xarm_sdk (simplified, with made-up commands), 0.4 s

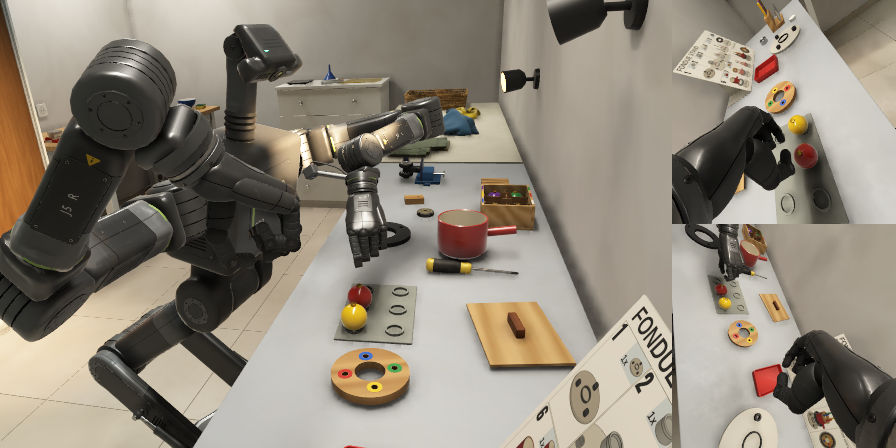R 384 -467 1083, 0 0 -100, 57 82 0, 1, tips 18 34 107, 19 59 108, 7 43 74, -10 40 66, -22 39 60. L 328 -44 886, 0 0 -100, -39 92 0, 4, tips 18 -33 107, 18 -61 108, 7 -43 74, -10 -40 66, -21 -39 59. Base. Camera 663 -886 1316, -38 85 -35, 92 39 -5
right.set_servo_cartesian([383.9, -467.4, 1082.6, -180.0, -0.1, 145.2])
right.set_gripper_position(12)
right.move_thumb(18.0, 34.5, 106.7)
right.move_index(18.7, 58.7, 108.1)
right.move_middle(6.6, 43.1, 73.8)
right.move_ring(-10.1, 39.7, 65.8)
right.move_little(-21.6, 38.9, 59.5)
left.set_servo_cartesian([327.9, -43.8, 885.9, -179.7, 0.1, -156.7])
left.set_gripper_position(33)
left.move_thumb(17.6, -33.3, 106.6)
left.move_index(18.1, -60.8, 107.8)
left.move_middle(6.6, -43.3, 74.0)
left.move_ring(-10.2, -40.2, 65.7)
left.move_little(-21.2, -39.3, 59.4)
base.move(0.0, 0.0, 0.0)

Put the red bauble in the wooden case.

right.set_servo_cartesian([384.4, -467.4, 1082.4, -179.9, -0.1, 145.2])
right.set_gripper_position(13)
right.move_thumb(17.9, 34.6, 106.7)
right.move_index(18.7, 58.1, 108.1)
right.move_middle(5.8, 43.1, 73.3)
right.move_ring(-10.1, 39.8, 65.8)
right.move_little(-21.5, 38.9, 59.6)
left.set_servo_cartesian([328.1, -45.4, 846.1, -179.8, 0.0, -156.7])
left.set_gripper_position(81)
left.move_thumb(17.6, -29.2, 106.5)
left.move_index(17.2, -64.2, 107.8)
left.move_middle(6.6, -43.3, 74.1)
left.move_ring(-10.3, -40.4, 65.1)
left.move_little(-21.6, -39.3, 59.4)
